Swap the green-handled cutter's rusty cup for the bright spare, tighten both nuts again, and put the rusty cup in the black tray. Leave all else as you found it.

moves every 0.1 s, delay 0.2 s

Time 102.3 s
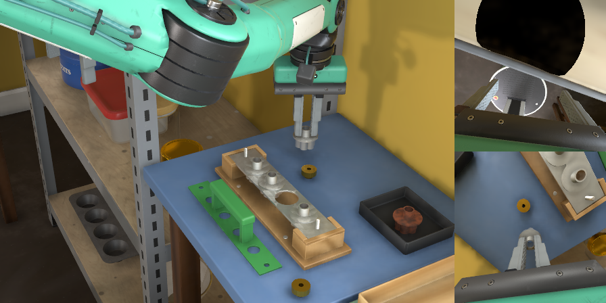C533 R531653498501600500400501494015e491577412 L437631509499600500562500422110e369611561

R486491444500481501500
R483498445499483501500
R482502449499485501500
R483506460500489501500
R487507471500493500500
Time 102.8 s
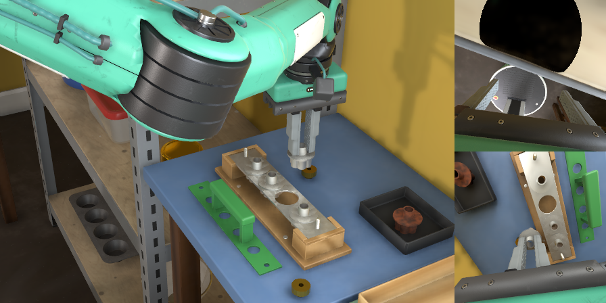C533 R525648470501600500408501462015e488570383 L436631509499600500562500422110e368611561

R492505486499496500500
R496501496
hold
hold
R499499499
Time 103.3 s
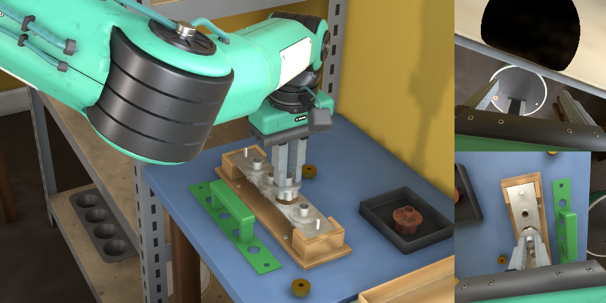C533 R521650460500600500412500453015e486568377 L436631509499600500562500422110e368611561

R499501499
R499503499
R499504500
R499504500
R499504500
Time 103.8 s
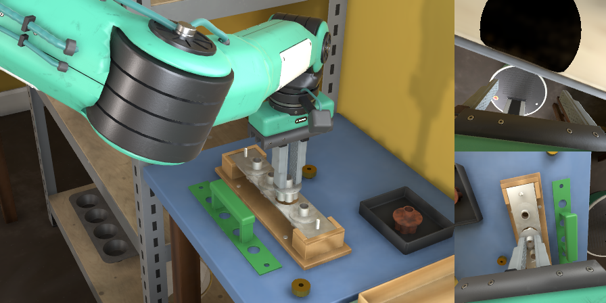C533 R521651460500600500412500453015e485569377 L436631509499600500562500422110e368611561

R499504500
R499504500
R499505500
R499505500
R499505500
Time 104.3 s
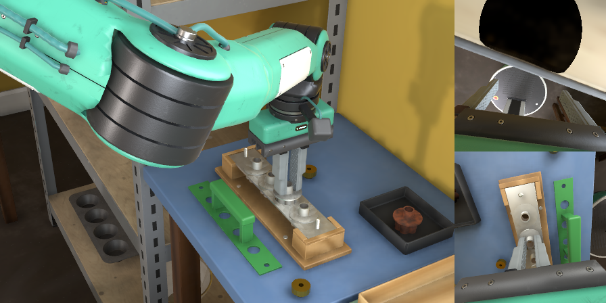C533 R521654460500600500412500453015e485570378 L436631509499600500562500422110e368611561

R499504500
R498503500
R499499500
hold
hold
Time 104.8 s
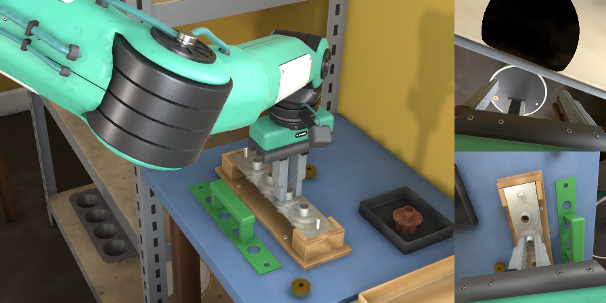C533 R521656460500600500412500453015e485571378 L436631509499600500562500422110e368611561

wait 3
R498499501500500500513
hold
hold
R499498500
R499497500
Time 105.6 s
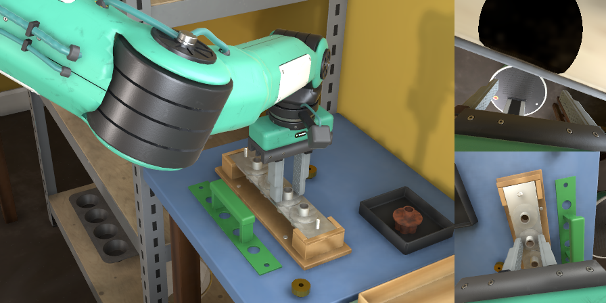C533 R521657460500600500412500453028e485571378 L437631509499600500562500422110e368611561

R499490500
R497484500500500499505
R486484497
R473488494500500500505
R463492491
R458496491
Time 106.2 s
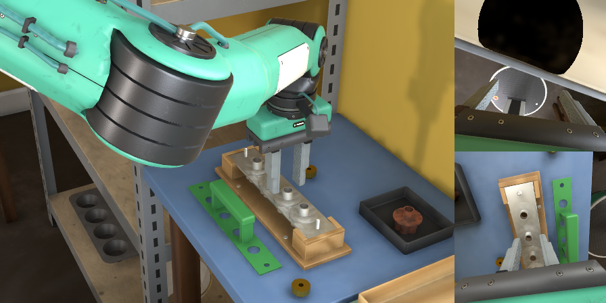C533 R518651459501600500412501453038e484568374 L437631509499600500562500422110e368611561

R463498492
R473499494
R486499497
R495499499
hold
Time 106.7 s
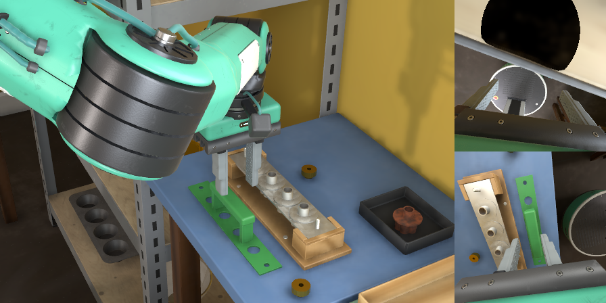C533 R501650455501600500412501453038e481566367 L436631509499600500562500422110e368611561

hold
hold
R499504501
R499509501
R499515500
R499518500
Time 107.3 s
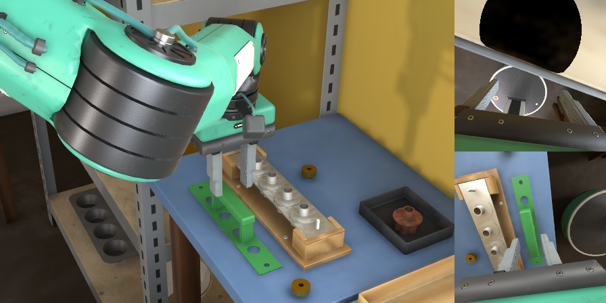C533 R501651455501600500412500453038e481567368 L436631509499600500562500422110e368611561

R499516500
R499511500
hold
R499501500
R499499500
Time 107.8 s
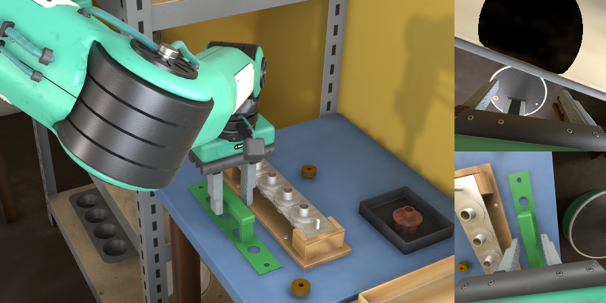C533 R501659455500600500412500453038e481570369 L437631509499600500562500422110e368611561

R499499500500500500472
hold
hold
hold
hold
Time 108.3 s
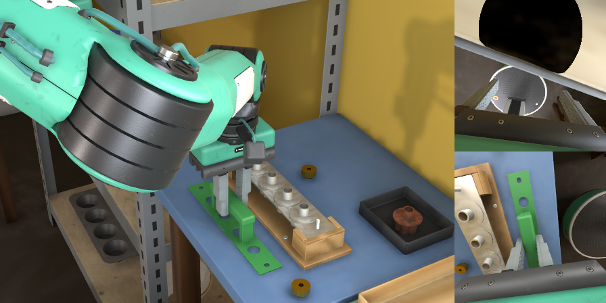C533 R501659455500600500412500453021e481570369 L436631509499600500562500422110e368611561

hold
R498489500
R499478501
R505468504
R513464508
R526470515
R536480520
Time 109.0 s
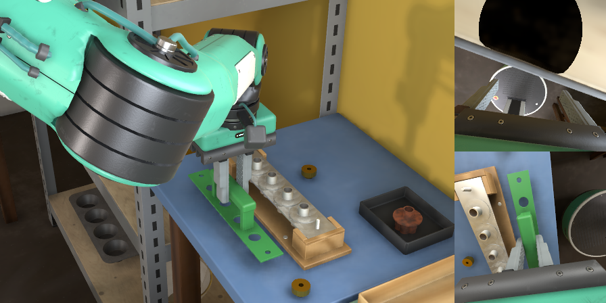C533 R503650456501600500412501453021e482566369 L436631509499600500562500422110e368611561

R533493519
R525501514
R512502507
hold
hold
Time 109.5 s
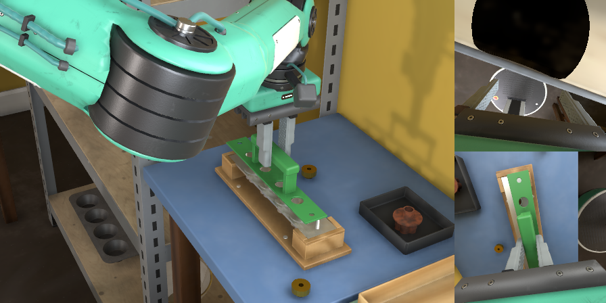C533 R518644465500600500412500453021e486568378 L437631509499600500562500422110e368611561

R499499500
hold
R500501500
R499503499
R499504499
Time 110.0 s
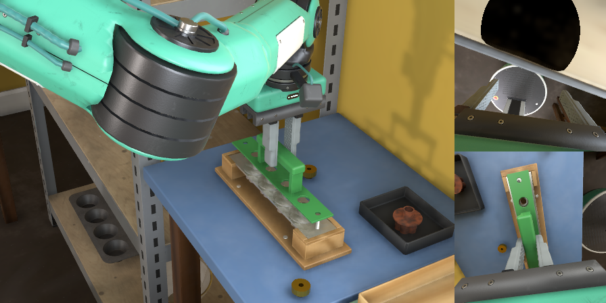C533 R519644465500600500412500453021e486568378 L436631509499600500562500422110e368611561

R499504500
R499504500
R499499500
hold
hold
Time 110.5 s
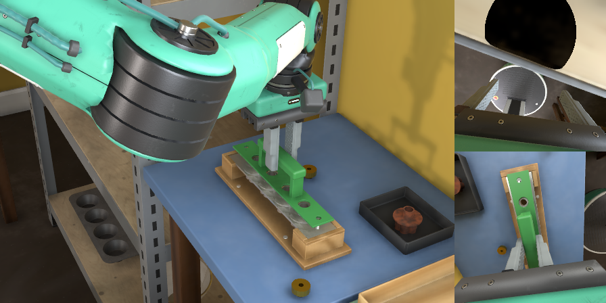C533 R519646464500600500412500453021e486569378 L436631509499600500562500422110e368611561

R498499500
hold
hold
hold
R498499500
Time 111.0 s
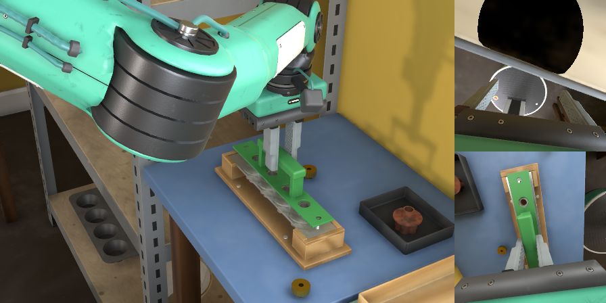C533 R519646464500600500412500453021e486569378 L436631509499600500562500422110e368611561

hold
R498499499
R499499499
R500499499
R500499500500500500500
R500500501
R499500501
R498499500
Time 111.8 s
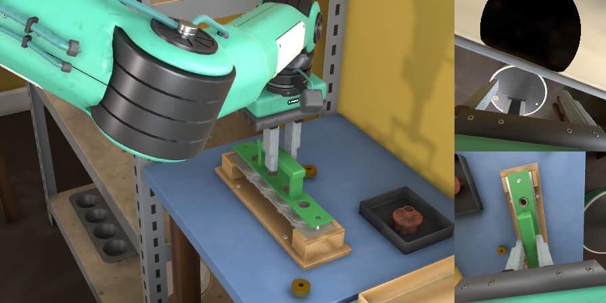C533 R519646464500600500412500453021e486569378 L436631509499600500562500422110e368611561

R497499499
R498498499
R499499500
R499500500
R499503500
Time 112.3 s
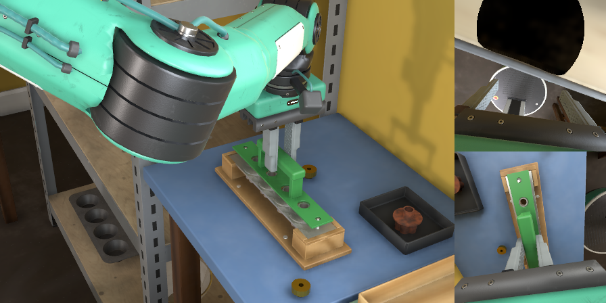C533 R519646464501600500412501453021e486569378 L437631509499600500562500422110e368611561

R499505500
R499506499
R499504499
R499504499
R499504500
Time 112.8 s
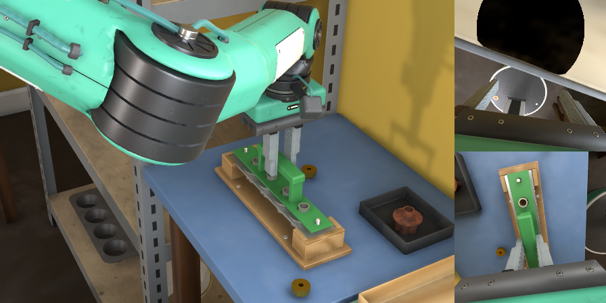C533 R519649464500600500412500453021e486570378 L437631509499600500562500422110e368611561

hold
hold
R499499500
hold
hold
hold
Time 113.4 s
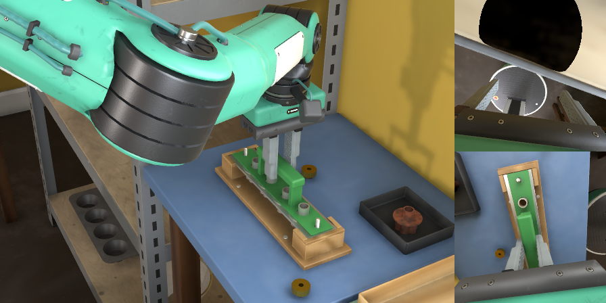C533 R519650464500600500412500453021e486570379 L436631509499600500562500422110e368611561

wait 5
R499499500500500500517
hold
hold
hold
R498494500
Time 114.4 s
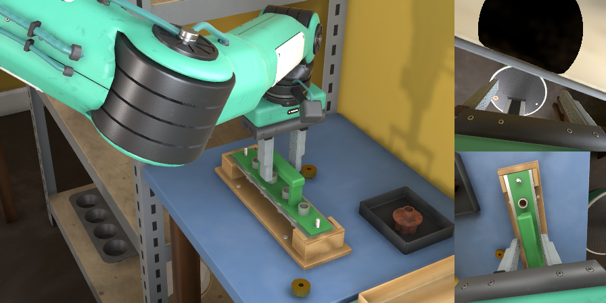C533 R519650464500600500412500453038e486570379 L437631509499600500562500422110e368611561

R498485500
R499476495500498500500
R501470481500494500500
R502474466500487500500
R503490452500480500500
R503509446500474500500
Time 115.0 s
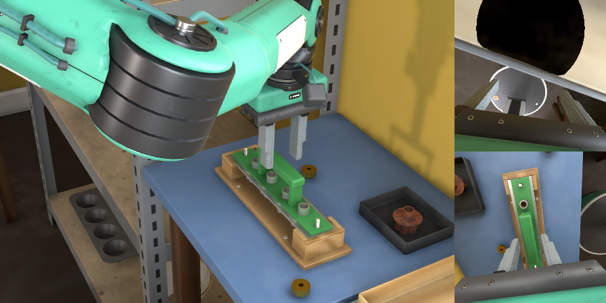C533 R519640459500600500415500448038e484564371 L437631510499600500562500422110e368611561

R504521444500470500500
R505527447500469500500
R504531451500470499500
R503532457500474499500
R502527467500481500500
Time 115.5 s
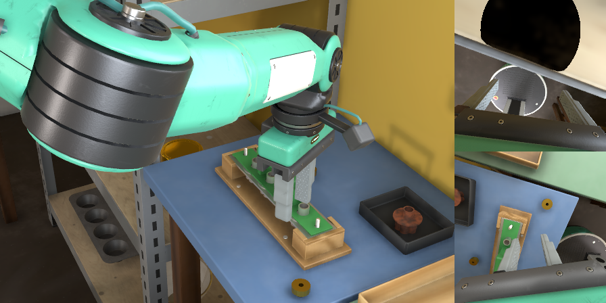C533 R522649431500600500451500413038e476556355 L436631509499600500562500422110e368611561

R501519480499488500500
R500509490499494499500
hold
R499498500
hold
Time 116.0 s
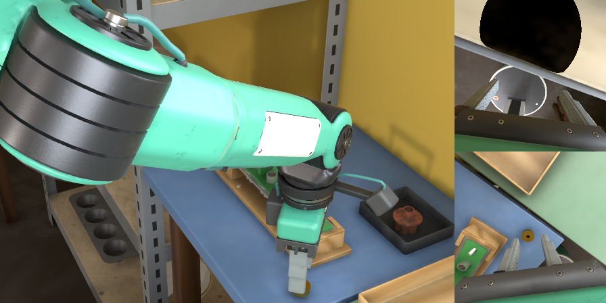C533 R523660419500600500475500403038e474556353 L437631509499600500562500422110e368611561

R500500501
R500503504
R500506505
R499509503
R499511501
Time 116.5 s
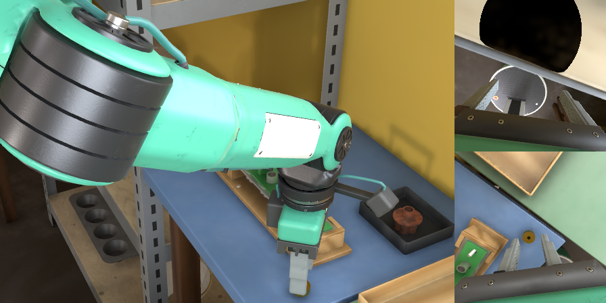C533 R523661420501600500475500403038e475558354 L436631509499600500562500422110e368611561

R499509500
R499505500
R499501500
hold
R499499500500500500479
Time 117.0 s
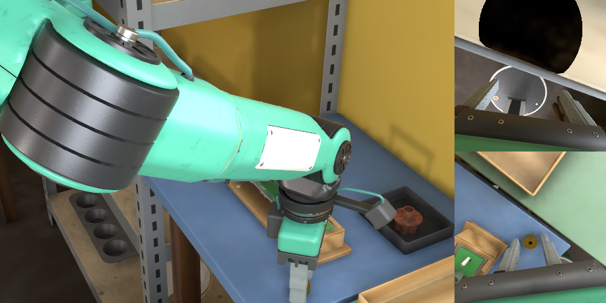C533 R524665420500600500475500403038e475560356 L436631509499600500562500422110e368611561

hold
hold
hold
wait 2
R498493500500495500490
R498486501500489500500
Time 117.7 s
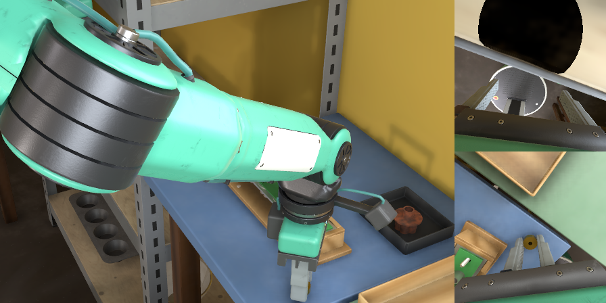C533 R524666420500600500475500403024e475560356 L436631509499600500562500422110e368611561

R500478504500481500500
R502474509500475500500
R507471520500470500500
R510471532500468500500
R513477539500468500500
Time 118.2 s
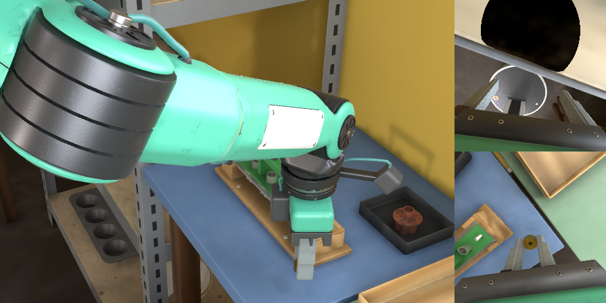C533 R525655424500600500512500401024e476557355 L436631509499600500562500422110e368611561

R514483540500471500500e517509529
R512489533499478499500
R508493524500485499500
R503497512
R500497504500498500500
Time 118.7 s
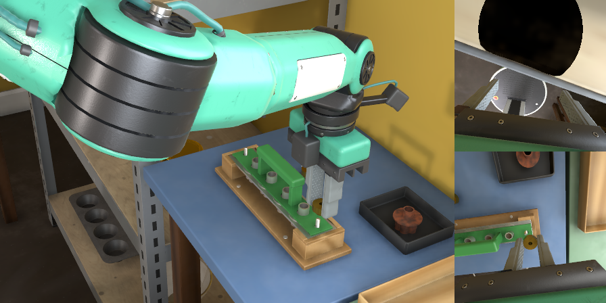C533 R532647442500600500555500416024e483561367 L437631510499600500562500422110e368611561

R499498500
hold
R499499500
hold
R498499500
R497501499
R496503498500499499500
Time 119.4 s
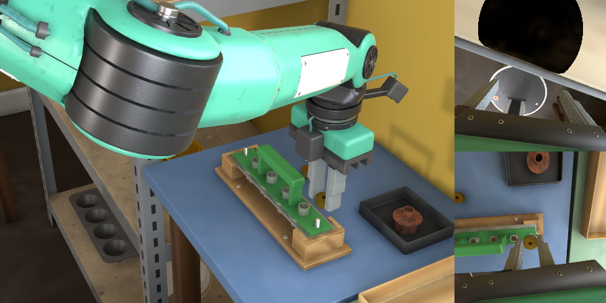C533 R532647443500600500556500417024e483561368 L436631509499600500562500422110e368611561

R496504498
R496504499500499500500
R497504500
R498504500
R499505500
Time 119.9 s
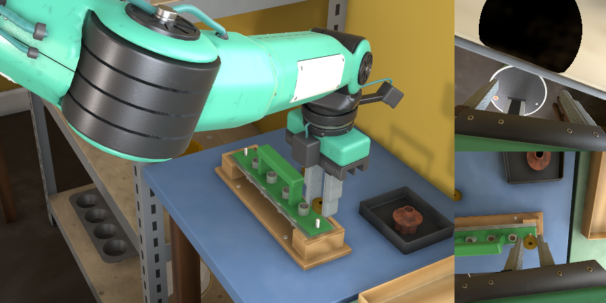C533 R531649443500600500557500418024e483562368 L436631509499600500562500422110e368611561

R499505500
R499504500
R499504500
R499498500
hold
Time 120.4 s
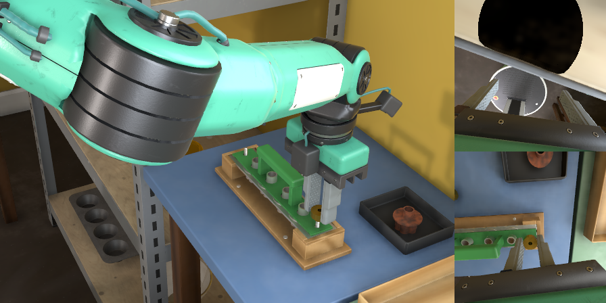C533 R531652443500600500557500418024e483563368 L436631509499600500562500422110e368611561

hold
R499498500
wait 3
R498499501
R497500500
R498500499
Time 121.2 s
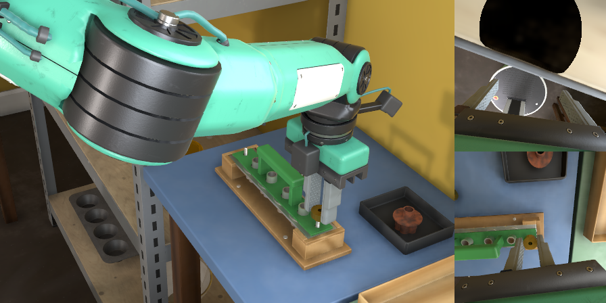C533 R531652443500600500557500418024e483563368 L436631509499600500562500422110e368611561

R500499499
R501498500
hold
R500498501
R499498502
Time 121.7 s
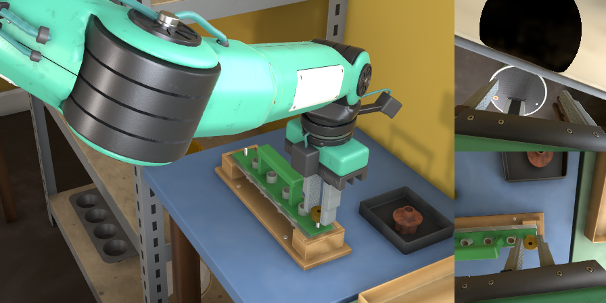C533 R531652443500600500557500418024e483563368 L436631509499600500562500422110e368611561

R499498501
R498498500
hold
R499499500
R500501500
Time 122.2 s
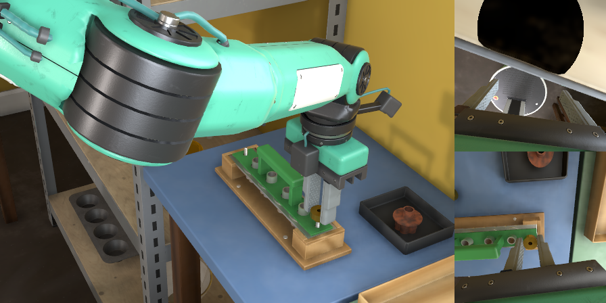C533 R531652443500600500557500418024e483563368 L437631509499600500562500422110e368611561

R499503500
R499505500
R499505500
R500503500
hold
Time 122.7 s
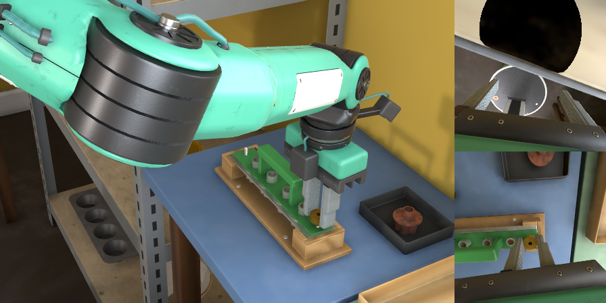C533 R531654443500600500557500418024e483564369 L436631509499600500562500422110e368611561

R500499500
hold
hold
hold
hold
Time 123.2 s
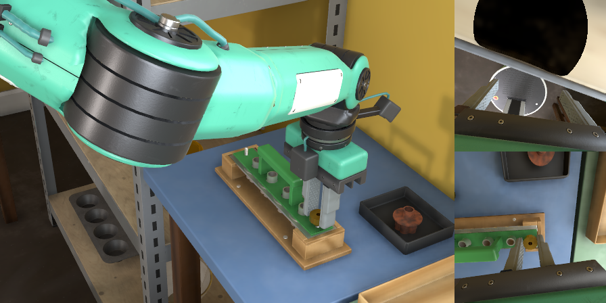C533 R531654443500600500557500418024e483564369 L436631509499600500562500422110e368611561

hold
R499500500500525499500
R499500500500549500500
R499500500501560500500
R499500500501562500500
R499500500501562500500
R499500500501562500500
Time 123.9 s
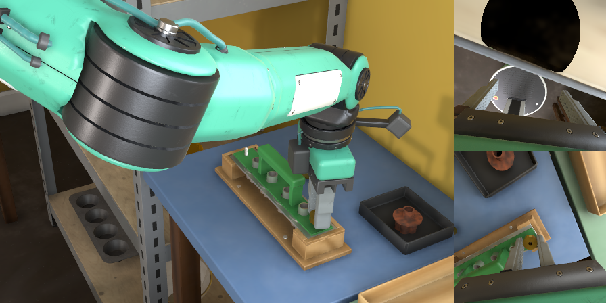C533 R531654443500600500494500400024e482565368 L436631509499600500562500422110e368611561

R499500500501561500500
R499500500501562500500
R499500501501563500500
R499500501501562500500
R499500501500562500500
